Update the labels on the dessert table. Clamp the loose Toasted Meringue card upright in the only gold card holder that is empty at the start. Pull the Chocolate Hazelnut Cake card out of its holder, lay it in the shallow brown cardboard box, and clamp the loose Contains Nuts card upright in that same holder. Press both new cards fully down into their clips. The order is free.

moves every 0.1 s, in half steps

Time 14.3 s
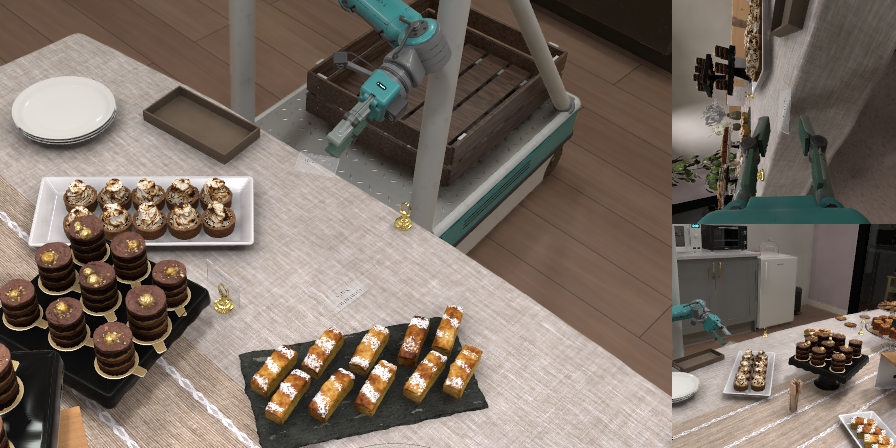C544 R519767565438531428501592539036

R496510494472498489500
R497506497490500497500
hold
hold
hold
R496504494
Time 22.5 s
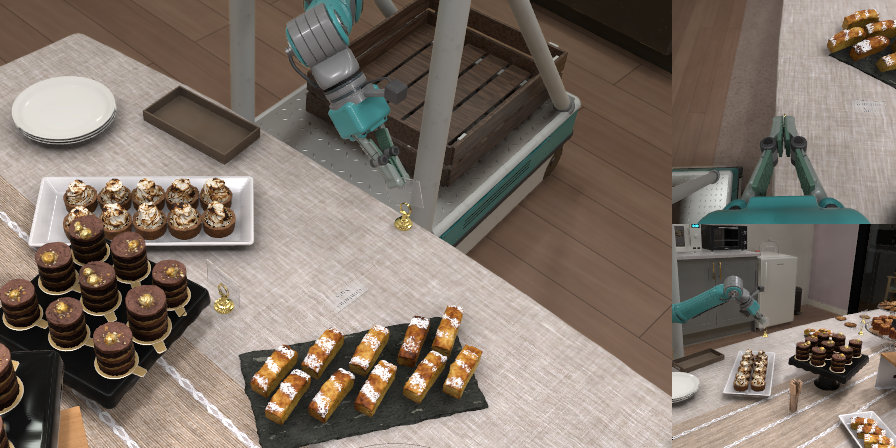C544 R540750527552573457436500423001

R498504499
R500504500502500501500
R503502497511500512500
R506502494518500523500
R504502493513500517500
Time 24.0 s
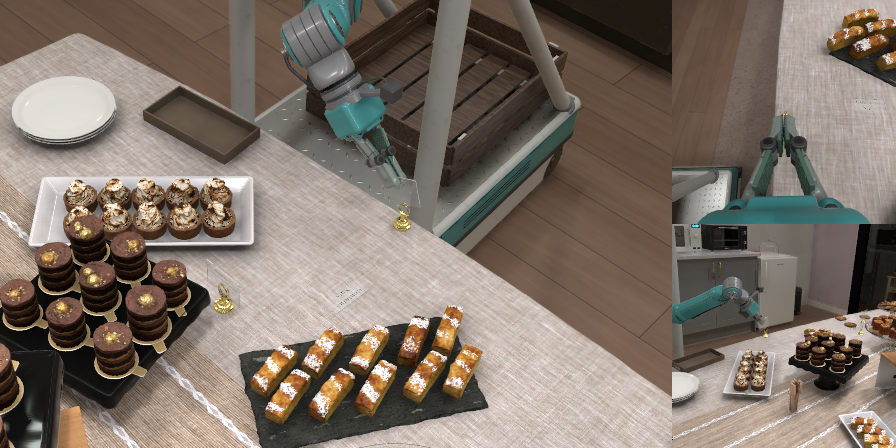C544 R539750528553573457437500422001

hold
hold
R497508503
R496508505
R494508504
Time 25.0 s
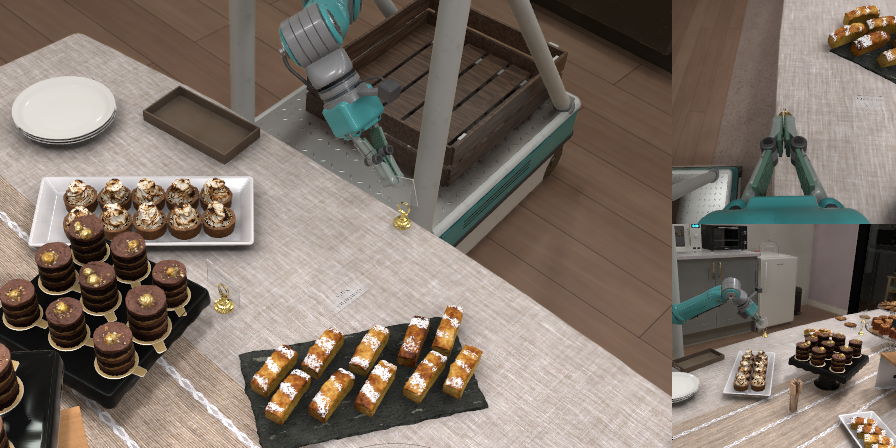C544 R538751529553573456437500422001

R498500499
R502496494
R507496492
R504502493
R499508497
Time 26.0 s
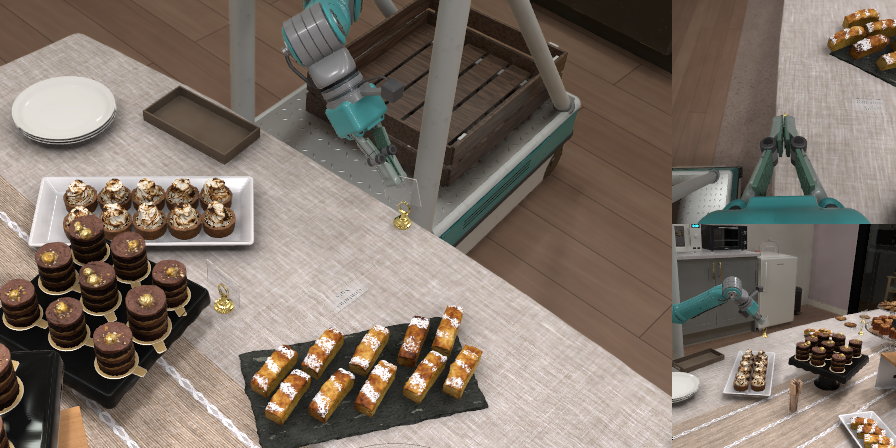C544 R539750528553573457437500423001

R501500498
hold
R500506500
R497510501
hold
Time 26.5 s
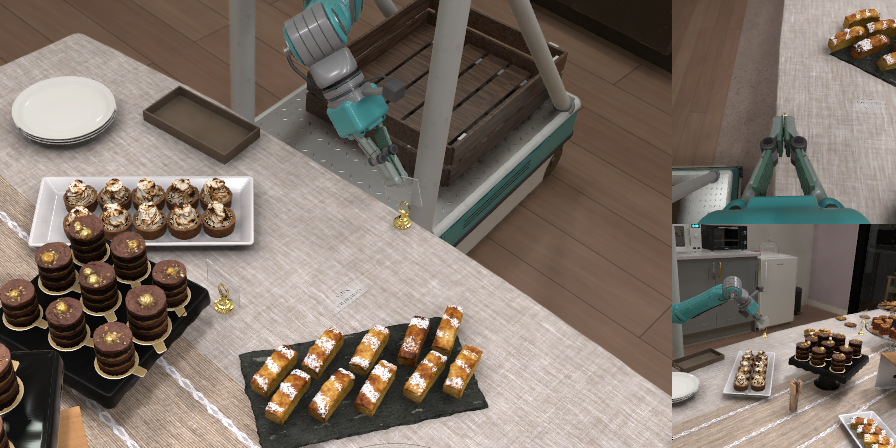C544 R539750528553573456437500422001

hold
hold
R498504499
R498500499
R499500497
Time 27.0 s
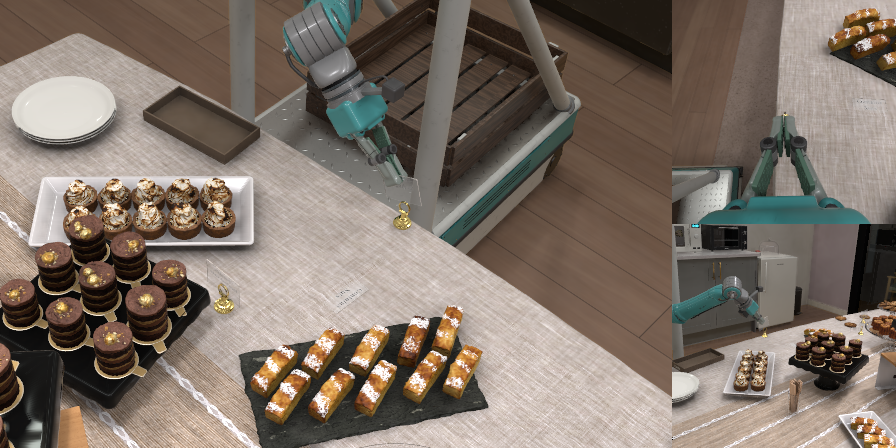C544 R539750528553573457437500423001

hold
R499506497
R496508499
R496508499
hold
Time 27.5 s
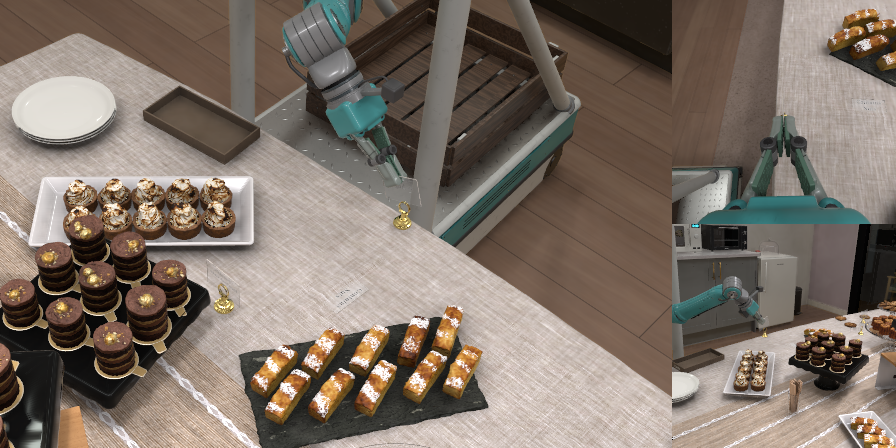C544 R539750528553573457437500422001

hold
R498504499
R498500499
R500500500
R502502501
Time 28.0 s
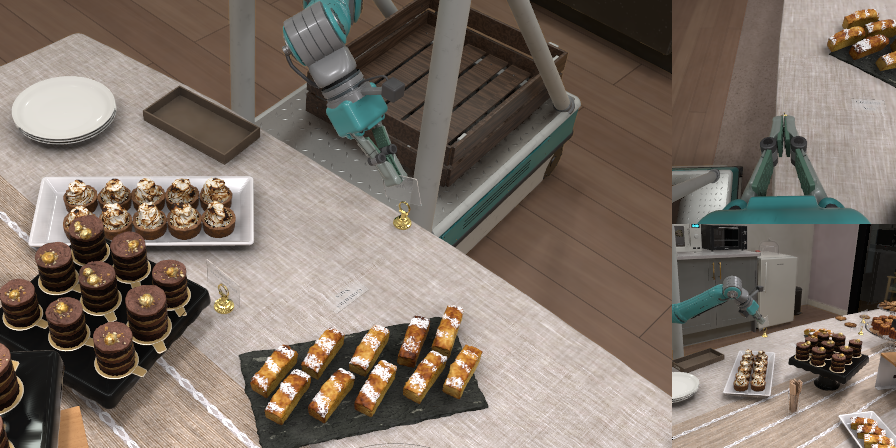C544 R539750528553573457437500423001

R500506500
R498508499
R498508499
hold
hold
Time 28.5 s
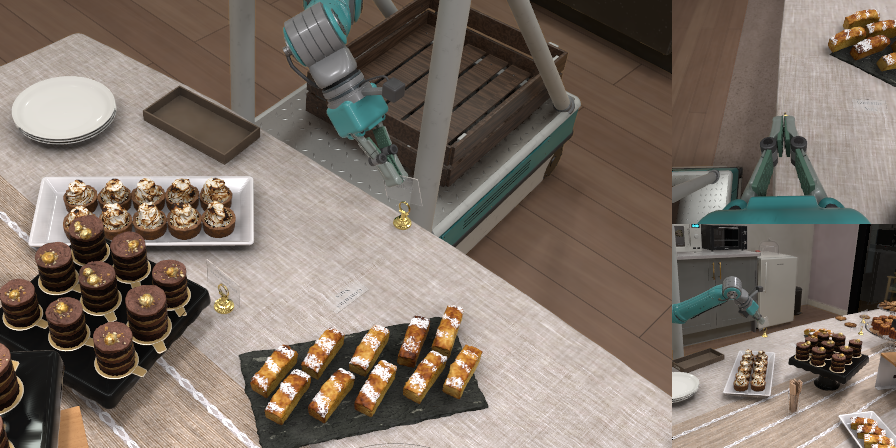C544 R539750528553573456437500422001

R498504499
R498500499
R497500497
R497502495
R497506497
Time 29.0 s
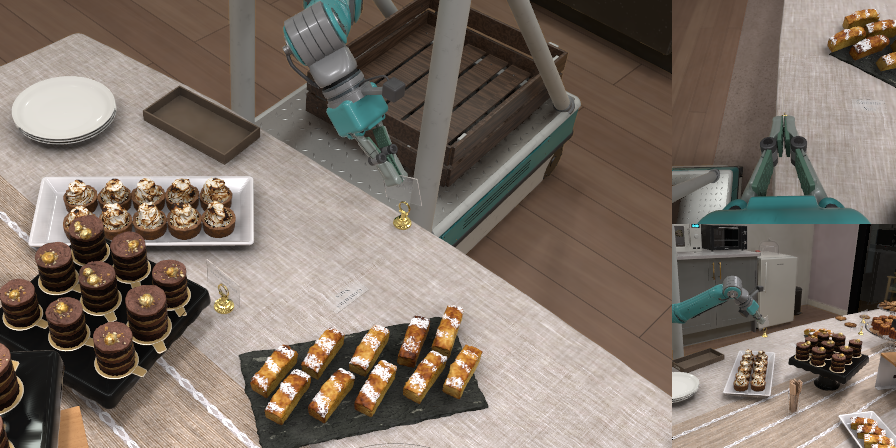C544 R539750528553573457437500423001

R498508499
R497508501
hold
hold
hold
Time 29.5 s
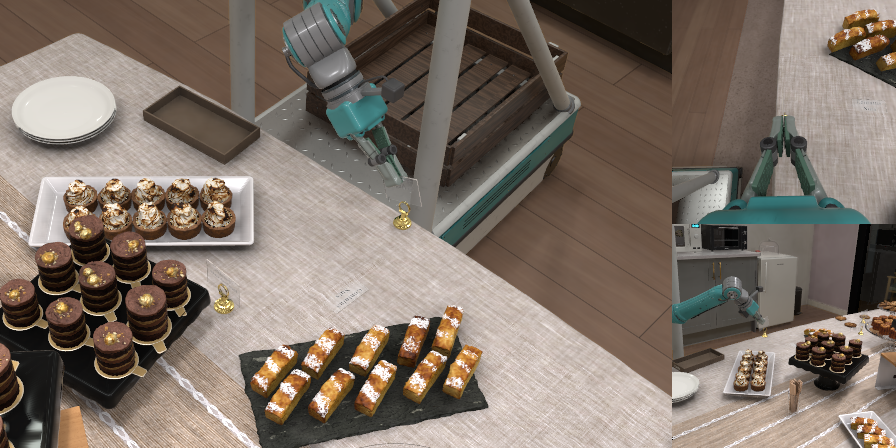C544 R539750528553573456437500422001

R496504501499500497500
R496502501496500494500
R495502503490500486500
R492504504484500478500
R492506504483500480500
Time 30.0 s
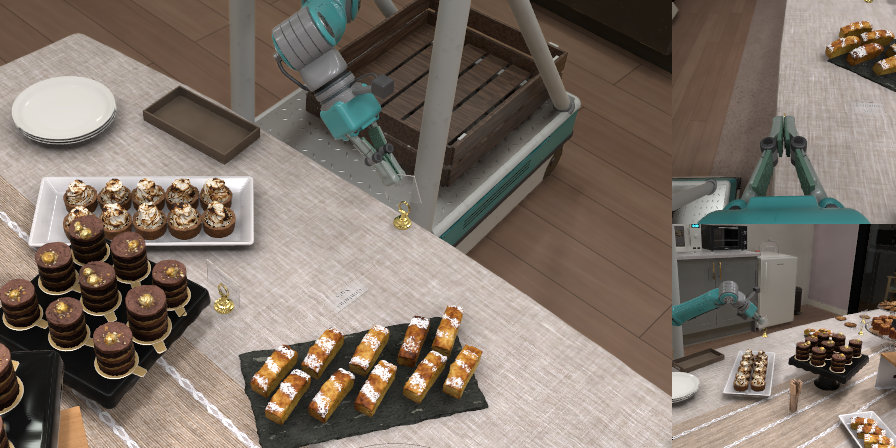C544 R538750528558566453437500422001

R496508501488502486500
R498510499
R499510497
hold
hold
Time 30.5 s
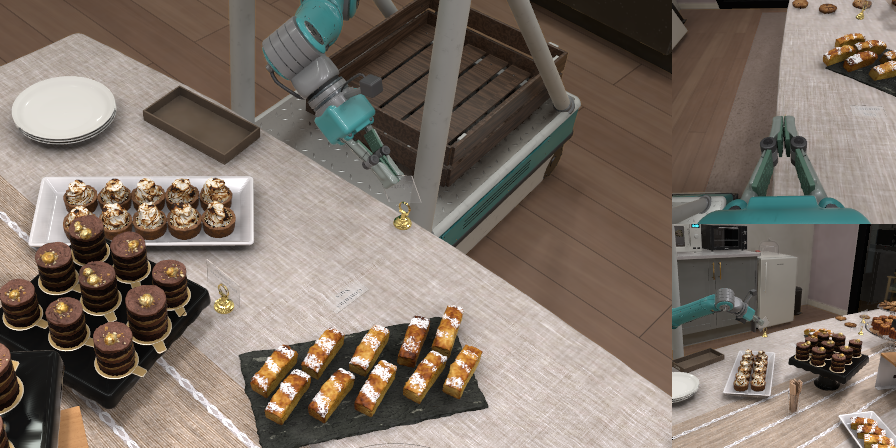C544 R538751529563557448436500423001

R497508501
R497510503
R495510503
R495510503
hold
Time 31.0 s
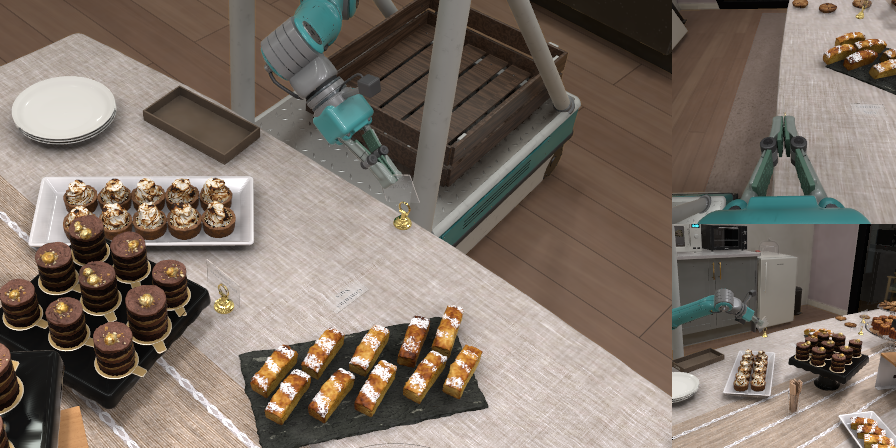C544 R537752530563557448436500423001

R497508501
hold
hold
R498508499499500497500
R496510501496500494500
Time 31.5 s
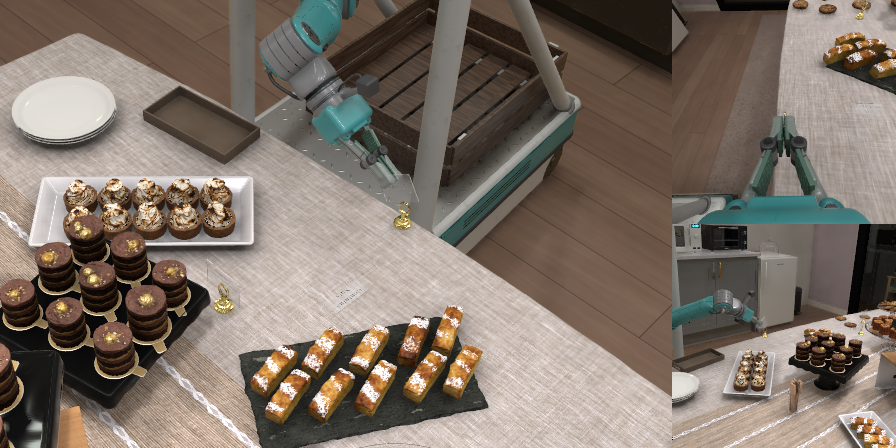C544 R537752530564555447436500423001

R495512503494500492500
R496512501496500494500
R496510499
R498510499
R497510501
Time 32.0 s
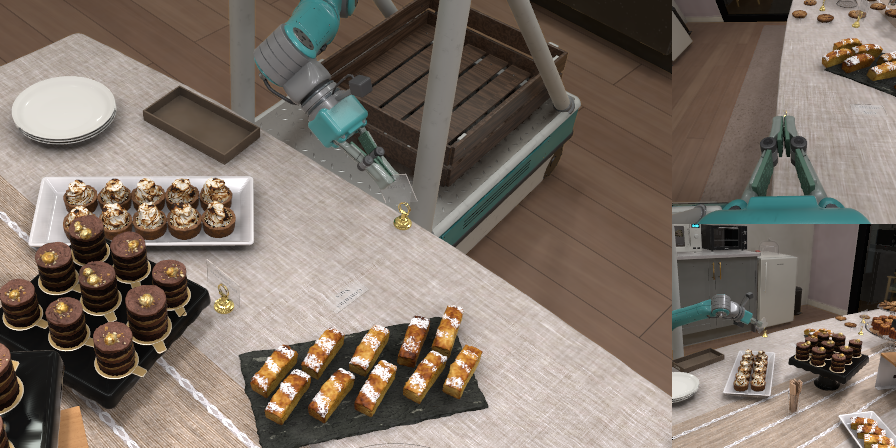C544 R536753530566551445436500423001

hold
R496510501
hold
hold
R496504499
R496506501
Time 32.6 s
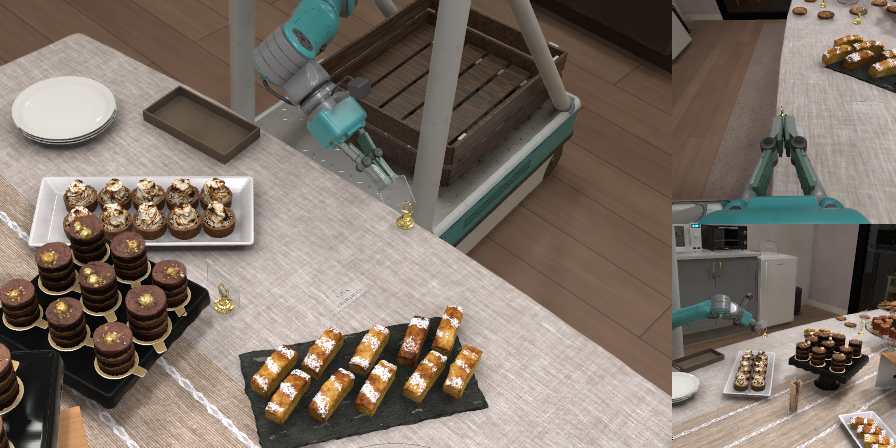C544 R536754531566552445436500423001

hold
hold
hold
R498498499
R499492497
R508488496499504510500
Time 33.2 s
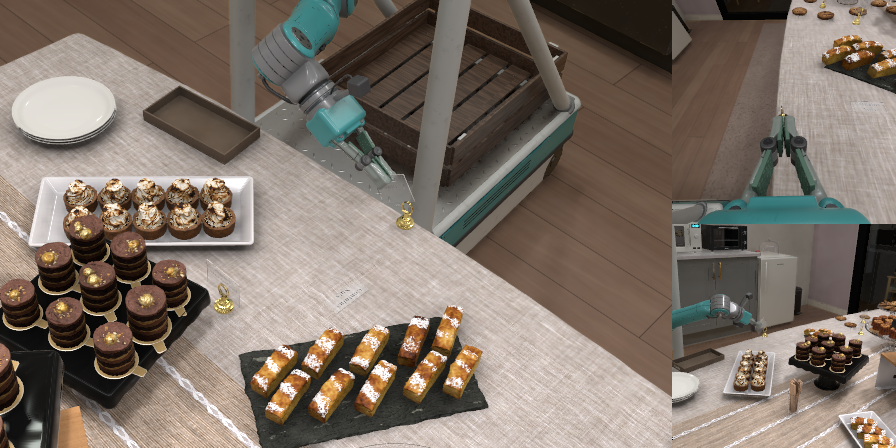C544 R536753531566552445436500423001

R519486493497510522500
R523488493496512526500
R523492493496510524500
R514500496497506516500
R505506497
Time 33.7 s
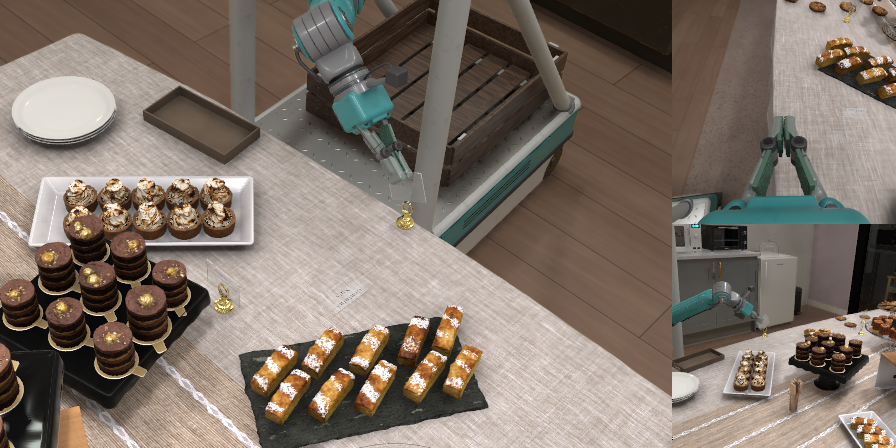C544 R541750529550562439432484429001

R501508498
R499508497
R498508499
hold
hold
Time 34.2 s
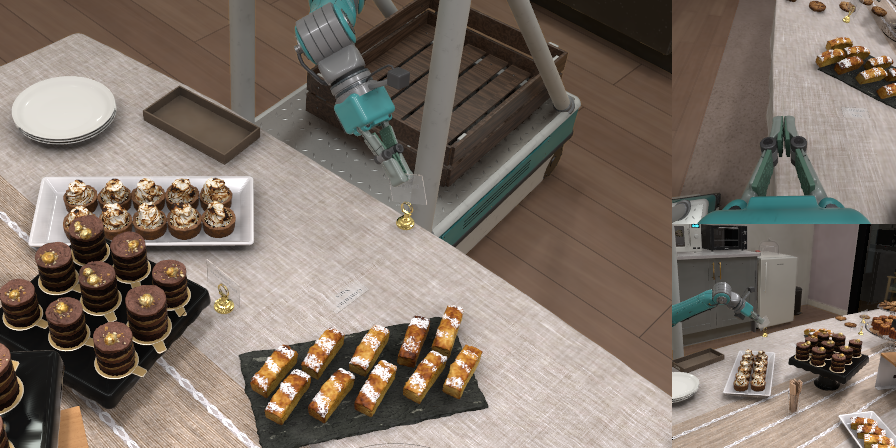C544 R542751529550561439432484429001

hold
hold
R496508501
hold
R496508501
R495508503
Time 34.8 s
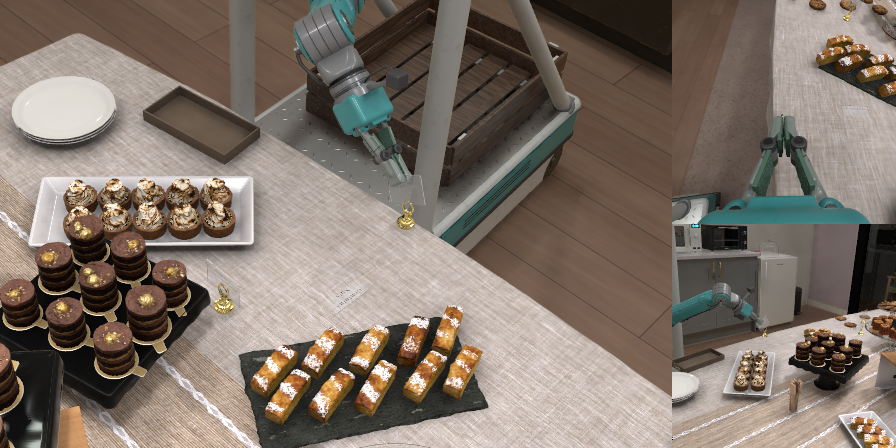C544 R541752530550561439432484429001

R495506503
R496504501
R496504501
hold
hold
hold
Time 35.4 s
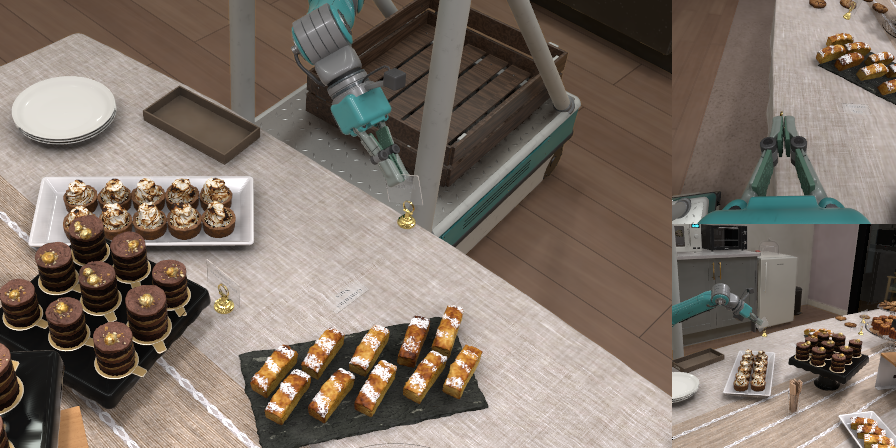C544 R540752530550562439432484429001

R498498499
R498494499500502500500
R502494501500508500500
R504498499500512500500
R505500497500510500500
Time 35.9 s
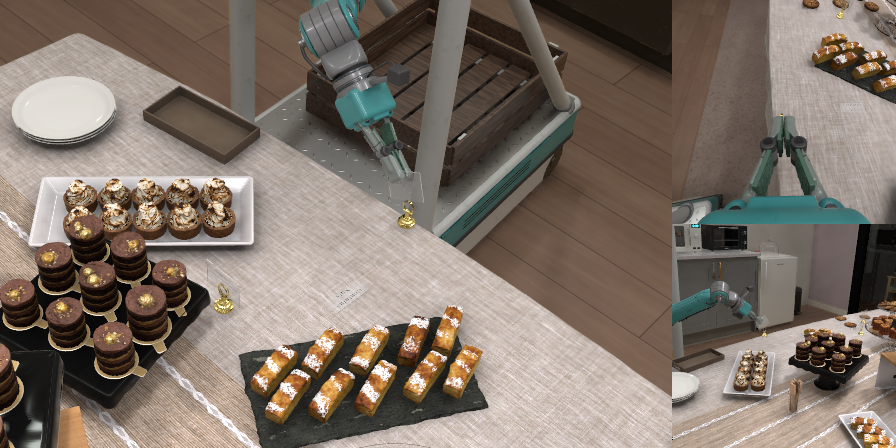C544 R541750530546562436428484433001

R508502496
hold
hold
hold
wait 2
R500506500
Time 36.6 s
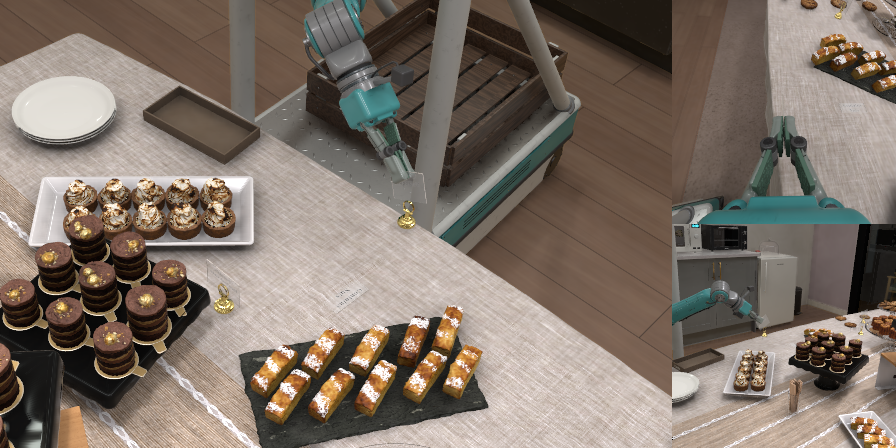C544 R542750530545562435427484434001

R500510500
hold
hold
R499502497
R499498497
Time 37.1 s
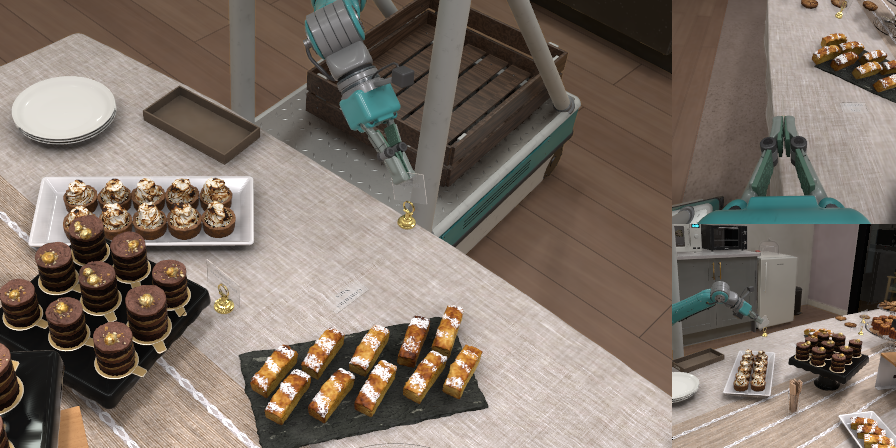C544 R542751530545562435427484434001

R497498497
R494500498
R496504499
R499506497
R499508497
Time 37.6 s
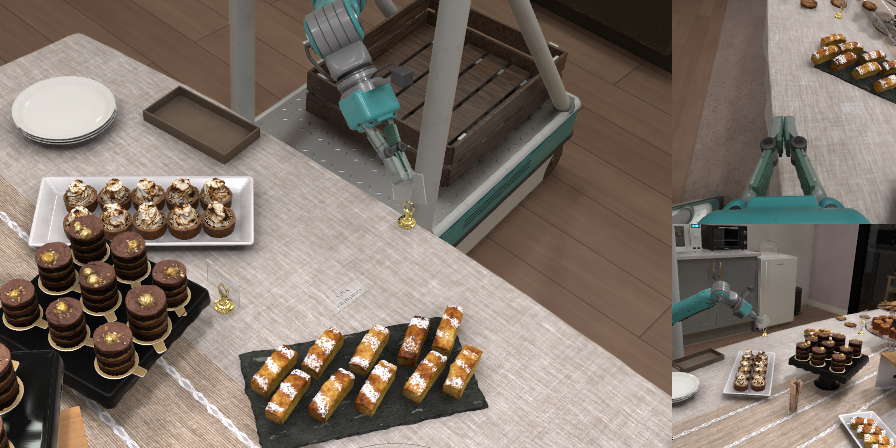C544 R542751530545562436427484434001

R498508499
R498506499
hold
hold
R498500499
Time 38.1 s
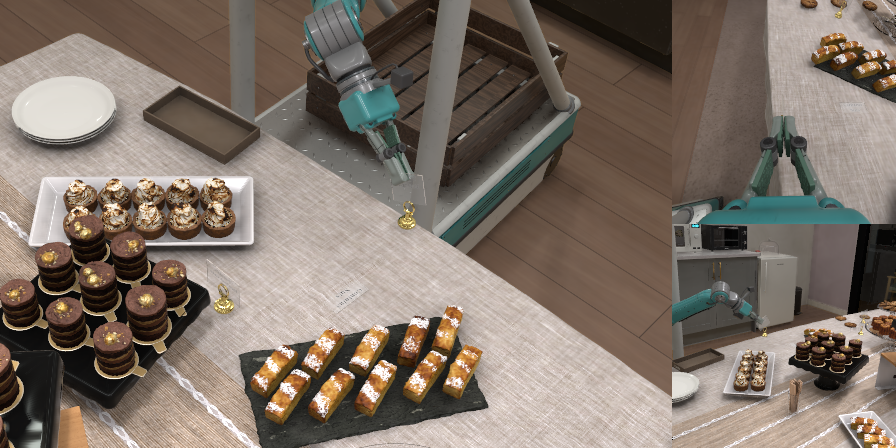C544 R542751530545562435427484434001

R498498499503500499500
R495498496507494492500
R491500495512490483500
R490500493515488480500
R492502493515486480500
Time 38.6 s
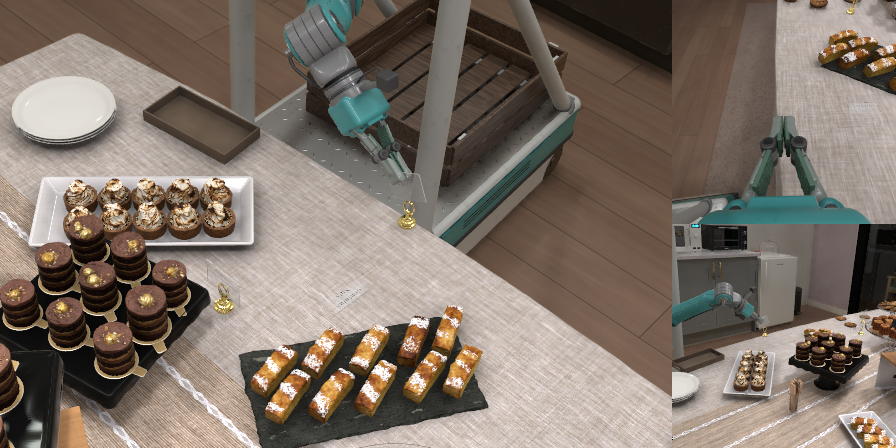C544 R541750529555561443430497429001

R496504494511490487500
R497508497
R499508497
R500508500
R500506500
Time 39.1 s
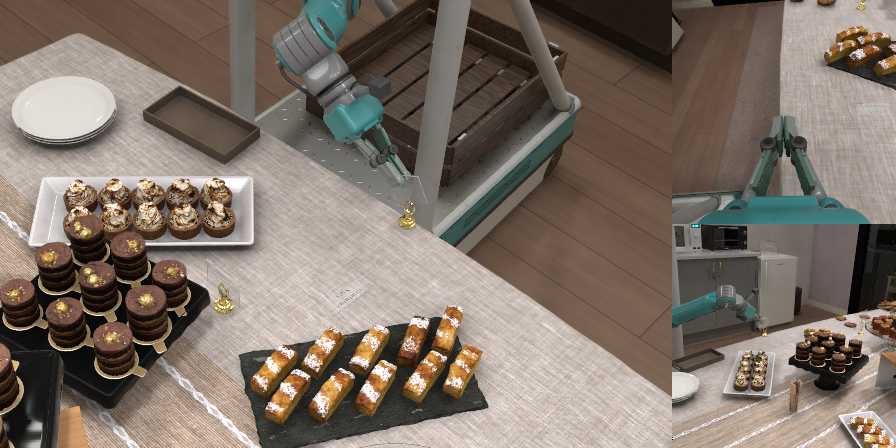C544 R541751529561560448433504426001

hold
hold
R499506497
hold
R498506499
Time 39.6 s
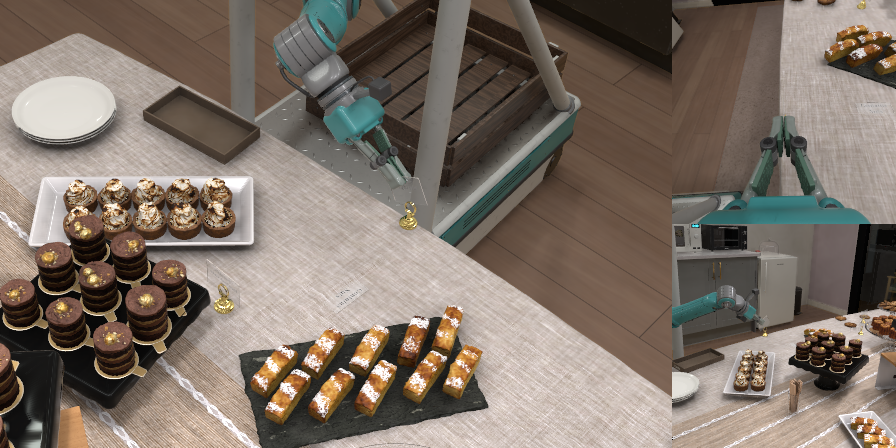C544 R541751528561560449433504426001

hold
hold
hold
R501504496504500506500
R504506495511500512500
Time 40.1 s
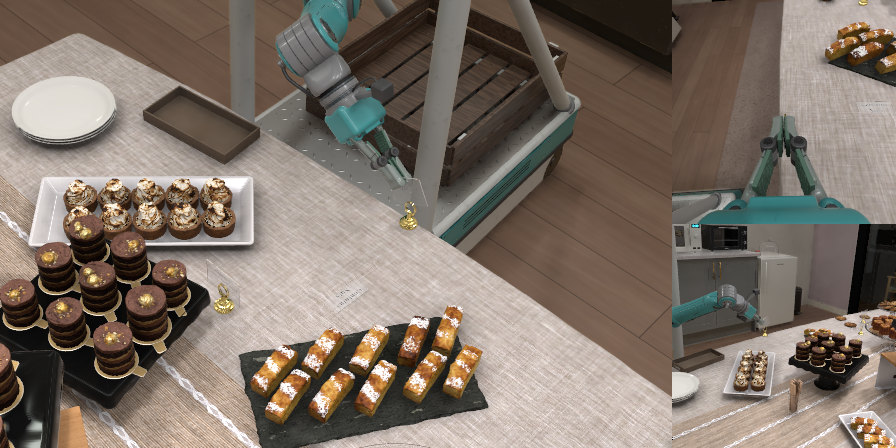C544 R541752528559563450433504426001

R505506491515500518500
R507506492520502523500
R507504492521502526500
R506504494519500525500
R504504495512500516500
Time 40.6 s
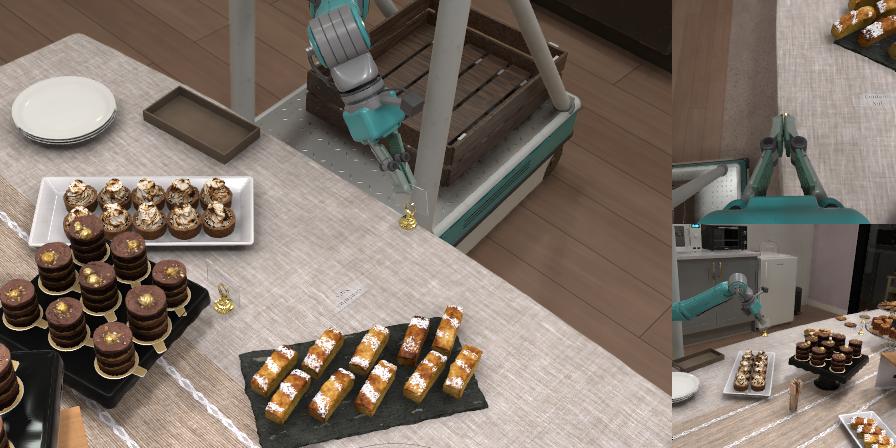C544 R543752526544581462432502427001

hold
hold
hold
R499504496506500508500
R499504491513500519500
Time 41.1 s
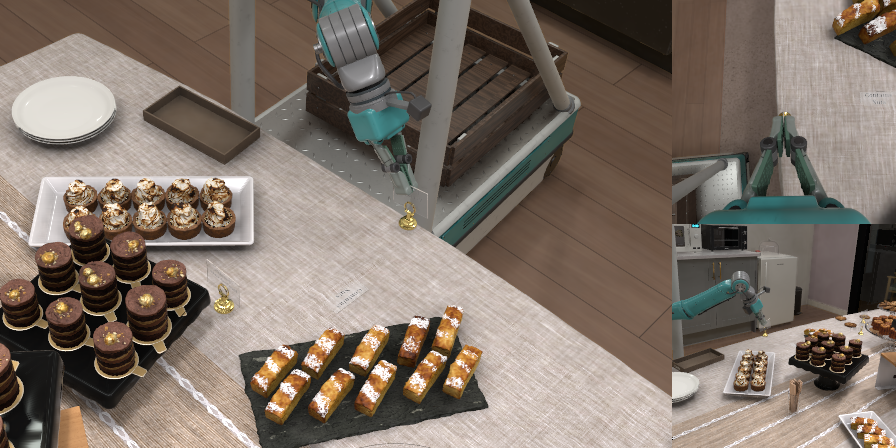C544 R544752526539585464432501427001

R500504487515500519500
R499508489512500514500
R496508492508500509500
R495512496
R497514497
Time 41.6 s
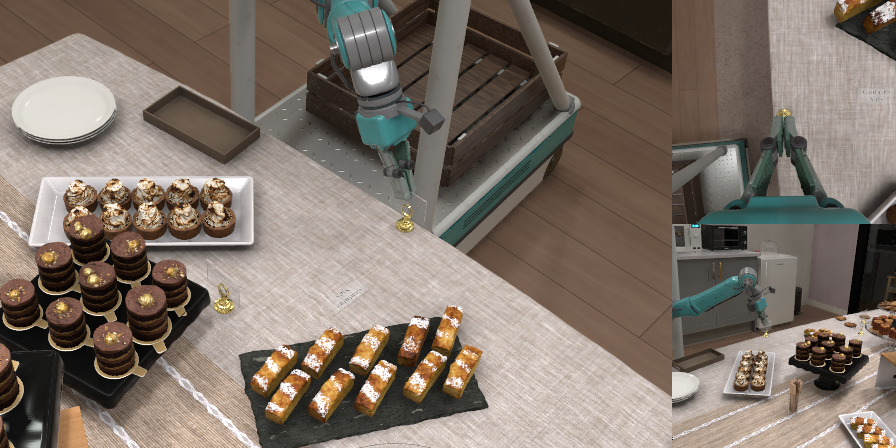C544 R543753524531591471432500427001

R498516499
hold
hold
R498504499
R498498499
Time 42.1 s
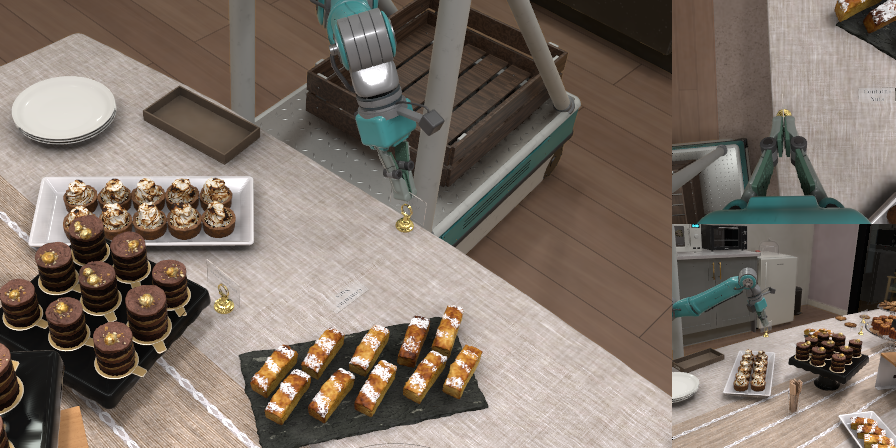C544 R543753524530591471432500427001

R501496498
hold
R498502499
hold
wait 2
R498508499
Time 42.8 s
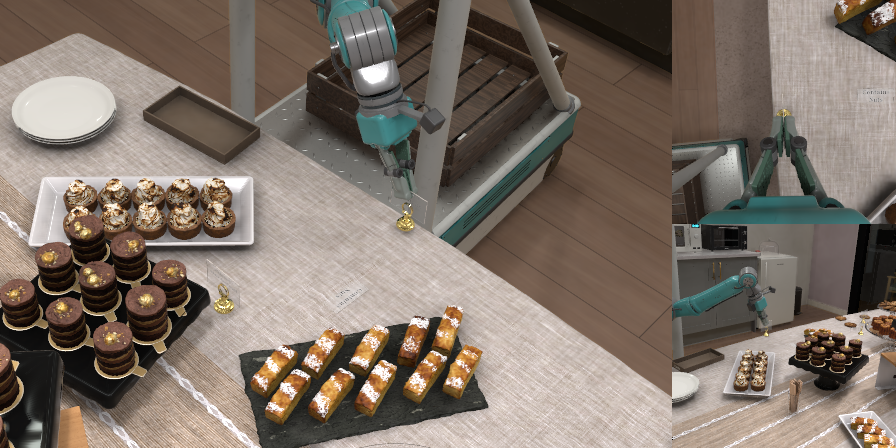C544 R543753524530591471432500427001

R498512499500500500510
R498510499500500500508
hold
hold
R498500499
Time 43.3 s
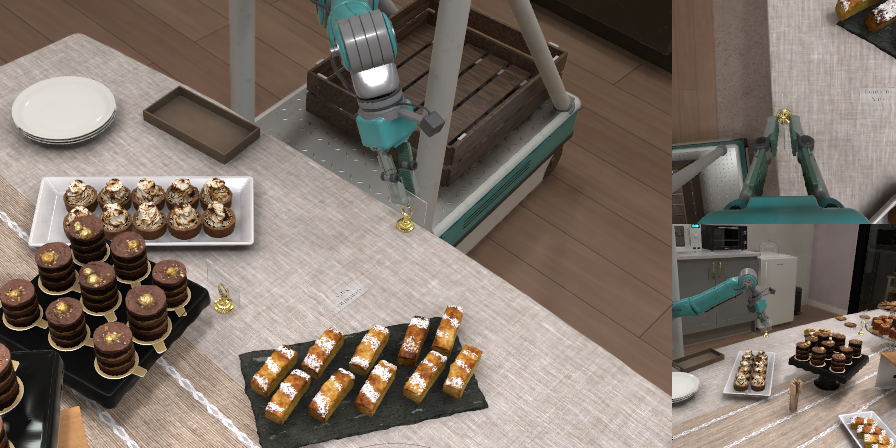C544 R543754524530591471432500427014

R495490503
R489478507
R484466510
R484462512
R489476509
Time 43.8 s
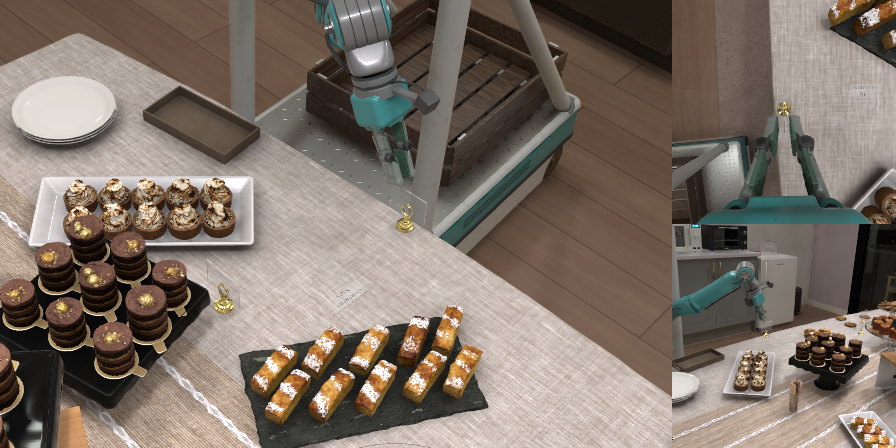C544 R541746526530591471432499427014

hold
hold
hold
R476500482
R452496466
R434494451
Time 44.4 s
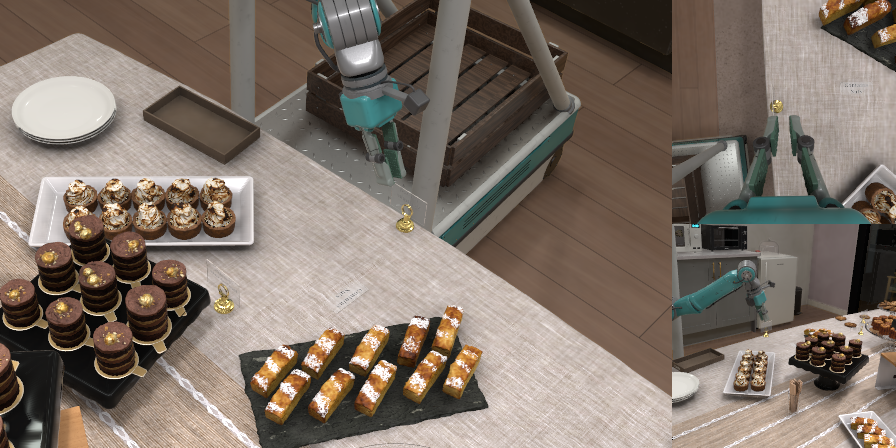C544 R537745524530591471432500427014

R422496443502502501500
R413498437503502503500
R409500435503502505500
R407502435503502505500
R408504433
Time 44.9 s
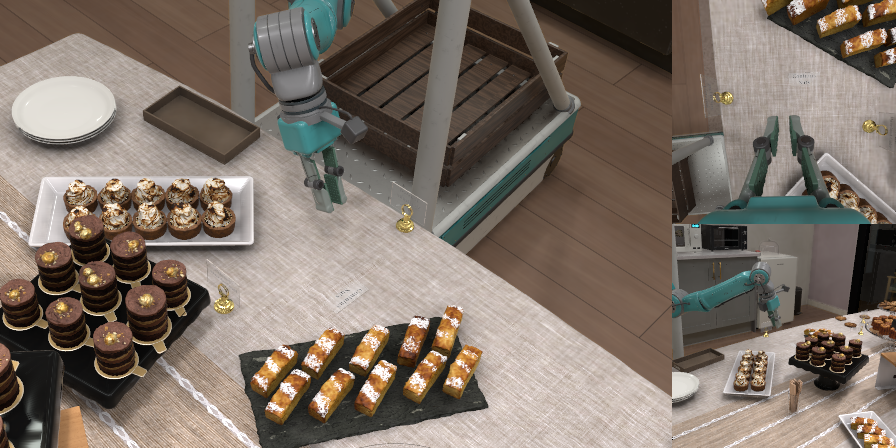C544 R513744506528592474431500428014

R408506433503502503500
R407508435503502505500
R414508439501502504500
R423510444501502504500
R436510452
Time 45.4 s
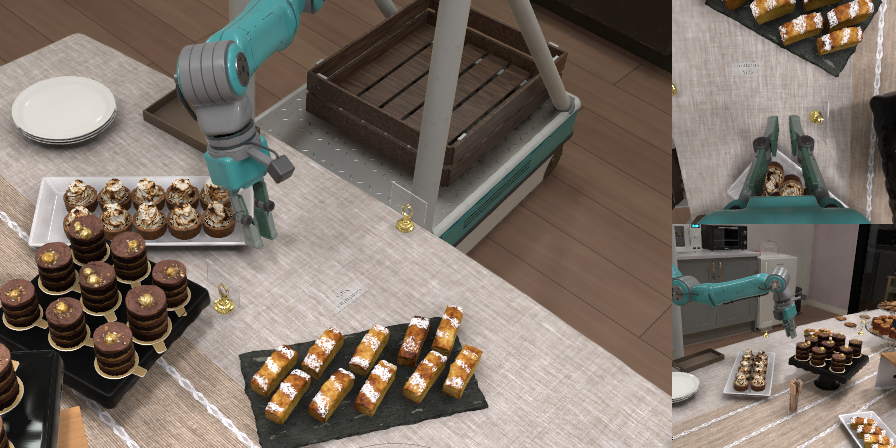C544 R490745490525594476430500429014

R446510460
R456510467
R466508474
R482506484
hold
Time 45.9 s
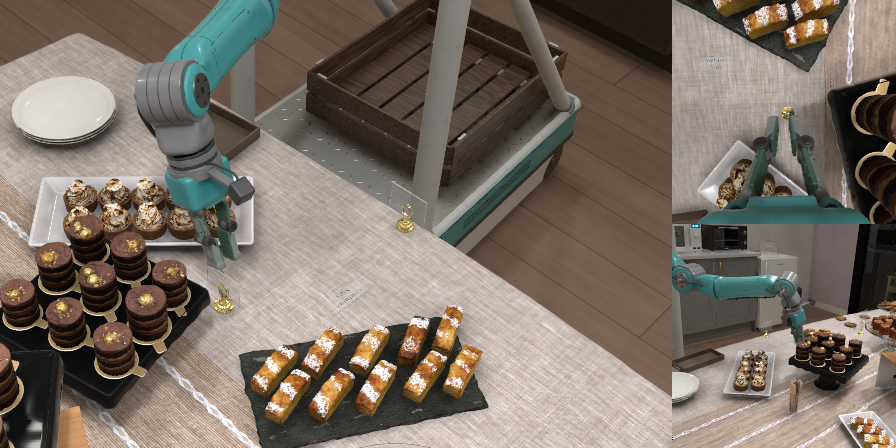C544 R480746482525594476430500429014

R497504497
R497504497502500501500
hold
R499504497
hold
